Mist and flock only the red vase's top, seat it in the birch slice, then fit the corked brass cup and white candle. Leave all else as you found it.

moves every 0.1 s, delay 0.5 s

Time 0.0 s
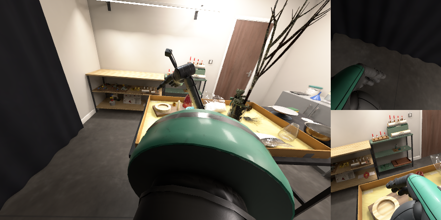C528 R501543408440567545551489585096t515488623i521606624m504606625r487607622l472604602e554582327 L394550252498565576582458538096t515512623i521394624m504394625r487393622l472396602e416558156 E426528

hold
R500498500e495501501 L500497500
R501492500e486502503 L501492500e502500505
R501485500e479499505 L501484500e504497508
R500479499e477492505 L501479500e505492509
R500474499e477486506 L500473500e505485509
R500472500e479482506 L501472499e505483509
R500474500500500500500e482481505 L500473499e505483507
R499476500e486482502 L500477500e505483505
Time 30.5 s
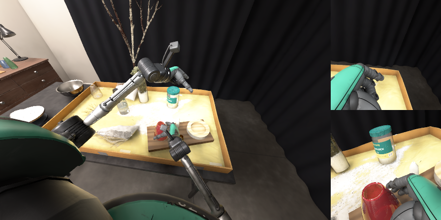C544 R493628343436564542555500583096t515488623i521606624m504606625r487607622l472604602e552606228 L526566365579562500500500400071t515512623i515396624m506456574r490460566l478461560e422579305 E520544

Rt500506501i500494500m500495500r500495500
Rt500506500i500495500m500495500r500495500l500497502
Ri500495500m500495500r500495500l500496502
Rt500504500i500495500m500495500r500495500
Rt500505500i500495500m500495500r500495500l500498501
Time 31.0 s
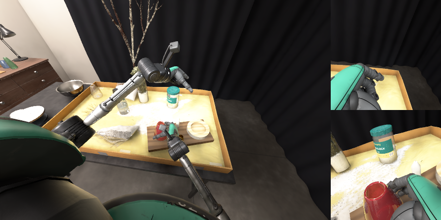C544 R493628343436564542555500583096t515490624i521603625m504604625r488604622l472603603e552606228 L526566365579562500500500400071t515512623i515396624m506456574r490460566l478461560e422579305 E520544

Rt500506500i500495500m500495500r500495500l500498501
Ri500495500m500495500r500495500l500498501
Rt500505500i500495500m500495500r500495500l500497501
Rt499500500i500495500m499500500r500495500l501496502
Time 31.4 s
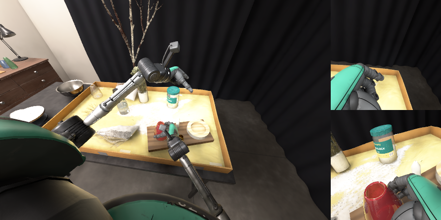C544 R493628343436564542555500583084t515498624i521596625m504597625r488597622l472599605e552606228 L526566365579562500500500400071t515512623i515396624m506456574r490460566l478461560e422579305 E520544

Rt500505500i500498500m500499500r500495500l501494502
Rt500514500i500495500m500497500r500497500l500493502
Rt501524499i500491500m500494500
Rt501525499i500489500
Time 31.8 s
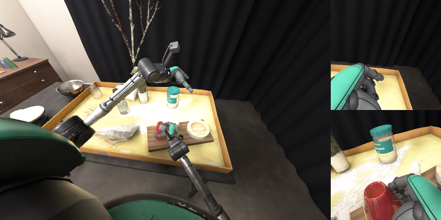C544 R493628343436564542555500583072t515503624i521589625m504591625r488590622l472596607e552606228 L526566365579562500500500400071t515512623i515396624m506456574r490460566l478461560e422579305 E520544

Rt501524498i500488499m500492499r500497500l500498500
Rl500498500
Rt500523498
Ri499487500
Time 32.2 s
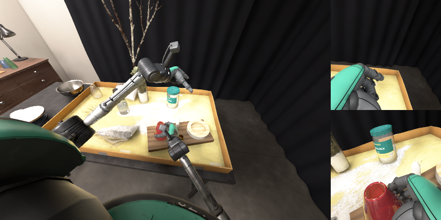C544 R493628343436564542555500583070t515504624i521587625m504591625r488587622l473588609e552606228 L526566365579562500500500400071t515512623i515396624m506456574r490460566l478461560e422579305 E520544

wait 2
R500490500 L489498502500498500500
R500480500 L475497505499496500500
R500471501e509497510 L459495509499493500500
R500468500e515496515 L449494511498492500500
R500465500e516495517 L444493512498491500500
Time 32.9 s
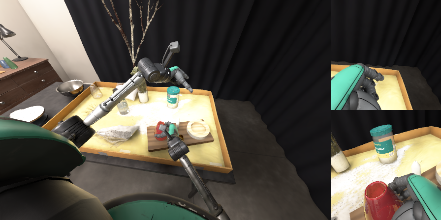C544 R493628343436564542555500583068t516505624i521587625m504590625r487588622l472585609e552606228 L526566365579562500500500400071t515512623i515396624m506456574r490460566l478461560e422579305 E520544

R499465499e516494519 L442494512498491500500
R500470500e512494517 L442494513498491501500
R500477500t499523498 L442493513498491501500
R500487500 L443493513498490500500
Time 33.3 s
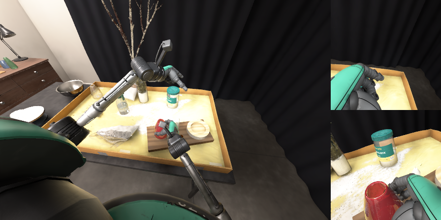C544 R493622343436564542555500583068t516505624i521587625m503590625r487588622l472585609e553606230 L518566367579562503505499400071t515512623i515396624m506456574r490460566l478461560e416578303 E520544

L442493512499490500500
L442493512498490500500
L442493513498491501500
L443494513498490501500
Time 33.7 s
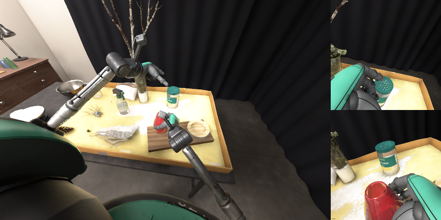C544 R493609343436564543556500583068t516505624i521587625m503590625r487588622l472585609e559604237 L495563373578562511518496402071t515512623i515396624m506456574r490460566l478461560e402572295 E520544

L443495513498490500500
L442500512499489499500
L442507511499489499500
L445518509500488497500
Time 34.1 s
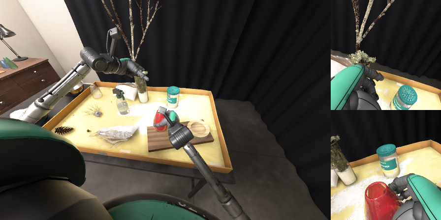C544 R493605343436564542555500583068t515505624i520587625m503590625r487588622l472585609e559603238 L471560378576562520531494405071t515512623i515396624m506456574r490460566l478461560e391565287 E520544

L450527507501487496500
L457539503502486494500e510529473
L463547501503486493500e514530471
L470553499504486492500e518532470
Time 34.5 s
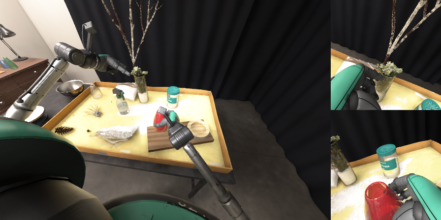C544 R493606343436564542555500583068t515505624i520587625m503590625r487588622l472585609e559603238 L448559384572563529543492410071t515512623i515396624m506456574r490460566l478461560e388567281 E520544

L475555498504486492500
L478555497504487492500
L481550497504489493500
L485539497503491495500
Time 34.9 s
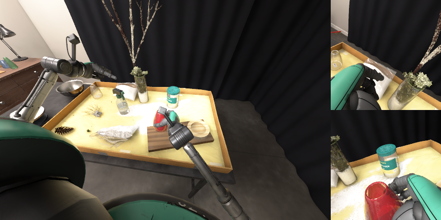C544 R493606343436564542555500583068t515505624i520587625m503590625r487588622l472585609e559603238 L425571388569557544559489420071t515512623i515396624m506456574r490460566l478461560e392579269 E520544

L490526498502494497500
L495512499501497498500
hold
hold
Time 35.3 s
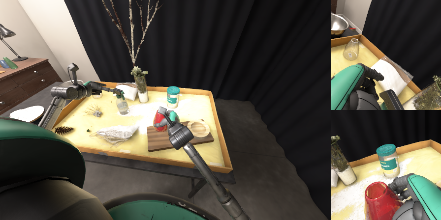C544 R493605343436564542555500583068t515505624i520587625m503590625r487588622l472585609e559603238 L416589388566548557570486430071t515512623i515396624m506456574r490460566l478461560e399588261 E520544

hold
hold
hold
hold
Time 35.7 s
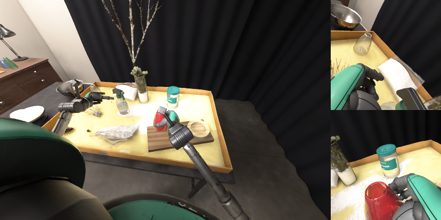C544 R493605343436564542555500583068t515505624i520587625m503590625r487588622l472585609e559603238 L411601387563542565575484436071t515512623i515396624m506456574r490460566l478461560e405593257 E520544

L501499500
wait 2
L500499500
hold
L504502501500497500500
L511508503500493500500
L518512506500490500500
L521513510500490500500
L520512513500493501500
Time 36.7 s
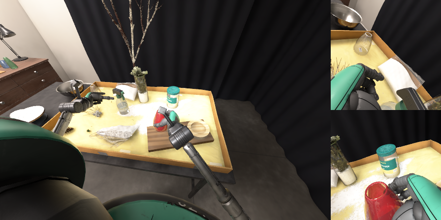C544 R493605343436564542555500583068t515505624i520587625m503590625r487588622l472585609e559603238 L411601387563542565575484436071t515512623i515396624m506456574r490460566l478461560e405593257 E520544

L516511515500496500500
L513509515500498500500
L510508513
L507506509
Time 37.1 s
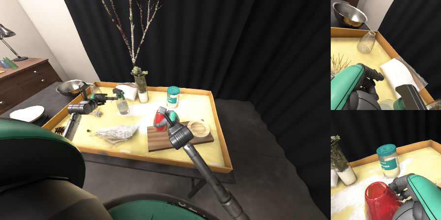C544 R493605343436564542555500583068t515505624i520587625m503590625r487588622l472585609e559603238 L416604389557542571581484444071t515512623i515396624m506456574r490460566l478461560e412598258 E520544

hold
L501500501
hold
hold
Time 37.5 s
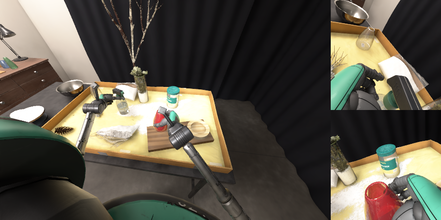C544 R493605343436564542555500583068t515505624i520587625m503590625r487588622l472585609e559603238 L422609395553542573584484448071t515512623i515396624m506456574r490460566l478461560e422602263 E520544

hold
hold
hold
L500500499
hold
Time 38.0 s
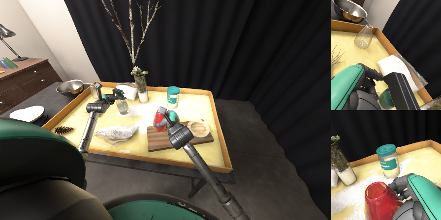C544 R493605343436564542555500583068t515505624i520587625m503590625r487588622l472585609e559603238 L423610397553542574584484448071t515512623i515396624m506456574r490460566l478461560e424602265 E520544

hold
L500500500
hold
Lt500497501i500503501
L501499499t500492501i500508501e497498499
Rt501523499r501496500 L502499499t500489501i500506501
L503499498t500494501i500502500
L503500498t500495500
L503500497i500496498
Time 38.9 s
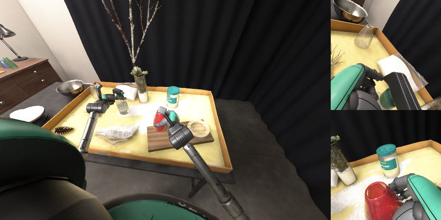C544 R493605343436564542555500583068t515505624i520587625m503590625r487588622l472585609e559603238 L423610397553542574584484448071t515512623i515396624m506456574r490460566l478461560e424602265 E520544

L503500498i500496498
L502500498i500496498
L502499499t500497500i500493498
L501498499t500495500i500491498
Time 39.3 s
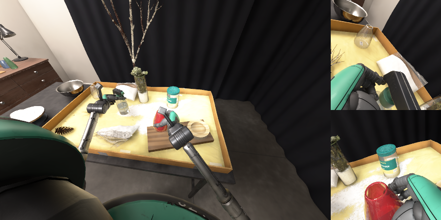C544 R493606343436564542555500583069t515505624i521587625m503590625r488588622l472585609e559603238 L424610396553542574584484448055t515502625i515407627m506456574r490460566l478461560e424602265 E520544

L501496500
L500494500t500496500
L500494500t500496500
L500495500t500496500
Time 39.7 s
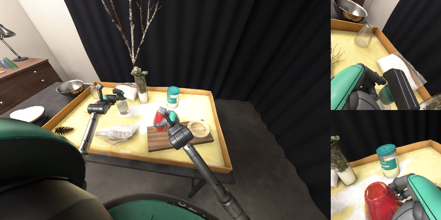C544 R493606343436564542555500583069t515505624i521587625m503590625r488588622l472585609e559603238 L425610396553542574584484448053t515499624i515407627m506456574r490460566l478461560e424603264 E520544

Lt499496500
Lt499496500
Lt500501500
Lt500497500i500504501m500500499r500500499
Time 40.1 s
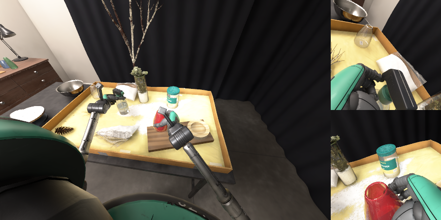C544 R493606343436564542555500583069t515505624i521587625m503590625r488588622l472585609e559603238 L425609396553543573584484449051t516493624i515399625m506456574r490460566l478461560e424603264 E520544

Lt501492500i501509502m500500497r500500497l501500498
Lt501490499i501510502
Lt501492499i501506501m500500497r500500497l501500497
L500500499t500494499i500503500m500500497r500500497
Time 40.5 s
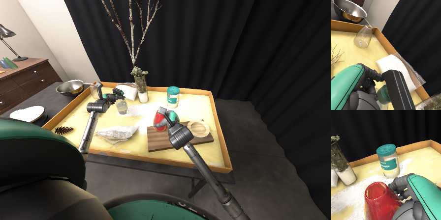C544 R493606343436564542555500583069t515505624i521587625m503590625r488588622l472585609e559603238 L425608396553542573584484448048t515491624i515398625m506456574r490460566l478461560e424603264 E520544

Lt500493500m500500497r500500497l500500498
Lm500500497r500500497l500500498
Lm500500497r500500497l500500498
Lt501492499m500500497l500499498
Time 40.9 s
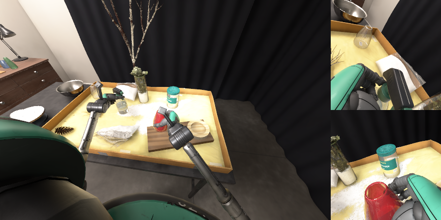C544 R493606343436564542555500583069t515505624i521587625m503590625r488588622l472585609e559603238 L425608396553542574584484448038t515486624i515410628m506456571r490460563l479461557e424603264 E520544

Lm500500497r500499498l500499498
hold
Lm500499498r500499498l500499498
hold
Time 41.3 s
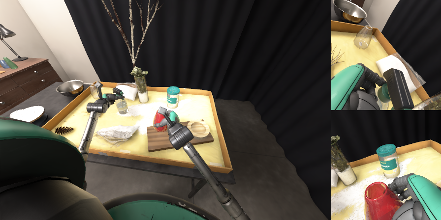C544 R493606343436564542555500583069t515505624i521587625m503590625r488588622l472585609e559603238 L425608396553542574584484448037t515486625i515410628m506456567r490460560l479460554e424603264 E520544

hold
Rt502524498i500488500 Lr499498499
hold
hold
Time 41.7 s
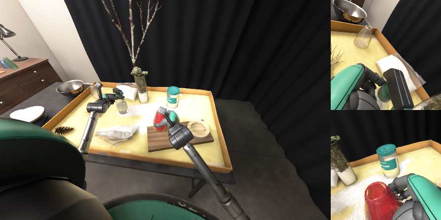C544 R493606343436564542555500583069t515505624i521587625m503590625r488588622l472585609e559603238 L425608396553542574584484448037t515485624i515410628m506456564r491459558l479459553e424603264 E520544

hold
hold
hold
hold
L501502499
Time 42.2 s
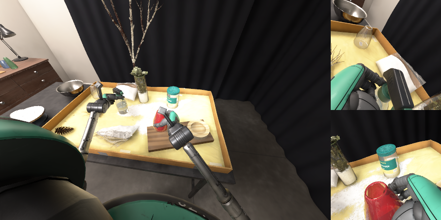C544 R493606343436564542555500583068t516505624i521587625m503590625r488588622l472585609e559603238 L425608396553542574584484448038t515485624i515410628m506455563r490458556l478459551e424603264 E520544

L501504499
hold
L500503500
Rt500523498
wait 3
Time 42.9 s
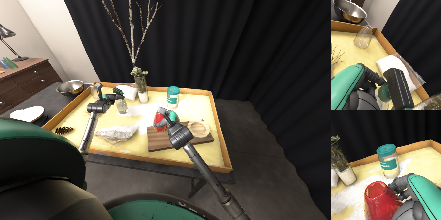C544 R493606344436564542555500583068t516505624i521587626m503590625r488588622l472585609e559603238 L425608396553542574584485448038t516485624i516410628m506455563r490458556l478459551e425603264 E520544

hold
hold
hold
hold
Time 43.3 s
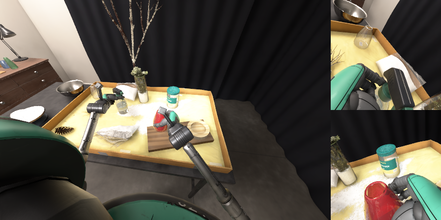C544 R493606344436564542555500583068t516505624i521587626m503590625r488588622l472585609e559603238 L425608396553542574584485448038t517485624i516410628m506455563r490458556l478459551e425603264 E520544

hold
Rt499523498
hold
hold
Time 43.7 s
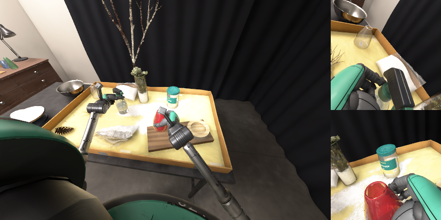C544 R493606344436564542555500583068t516505624i521587626m503590625r488588622l472585609e559603238 L425608396553542574584485448038t517485624i516410628m506455563r490458556l478459551e425603264 E520544

hold
Lt498493499m500500499r500499500
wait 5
L500500500500500500500
hold
hold
hold
L500500500
hold
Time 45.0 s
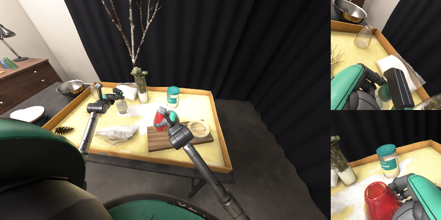C544 R493606344436564542555500583068t515505624i521587626m503590625r488588622l472585609e559603238 L425608396553542574584485448038t516485624i516410628m506455562r490457556l478459551e425603264 E520544

hold
hold
hold
Lt500496500i500501500
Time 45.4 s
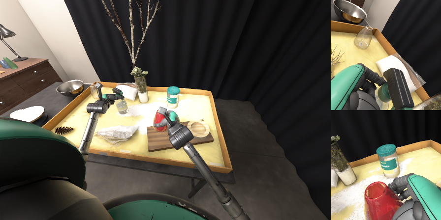C544 R493606343436564542555500583068t515505624i521587626m503590625r488588622l472585609e559603238 L425608395553542574584485448038t516485624i516410628m506455562r490457556l478459551e425603264 E520544

Lt499500500i500499500
Lt500501500
Lt500501500i500498500
Lt500502500i500498500
Lt500503500
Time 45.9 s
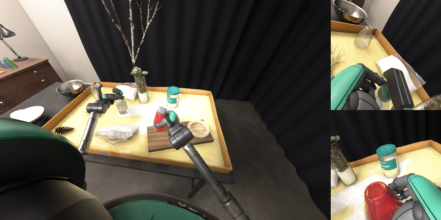C544 R493606343436564542555500583068t515505624i521587626m503590625r488588622l472585609e559603238 L425608395553542574584485448038t516485624i516410628m506455562r490457556l478459551e424603264 E520544

Lt500503500i500498500
hold
hold
Lt500501500
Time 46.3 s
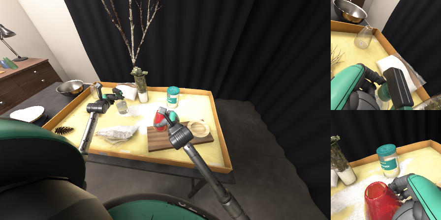C544 R493606343436564542555500583068t515505624i521587626m503590625r488588622l472585609e559603238 L425608395553542574584485448040t516487624i516408628m506455562r490457556l478459551e424603264 E520544

hold
hold
hold
hold
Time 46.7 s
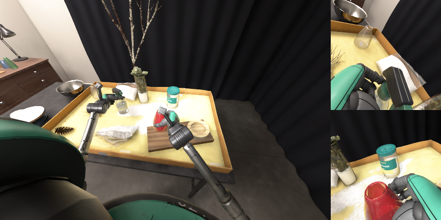C544 R493606343436564542555500583068t515505624i521587626m503590625r488588622l472585609e559603238 L425608395553542574584485448044t516489624i516406627m506455562r490457556l478459551e424603264 E520544

hold
hold
Li499498499
hold
hold
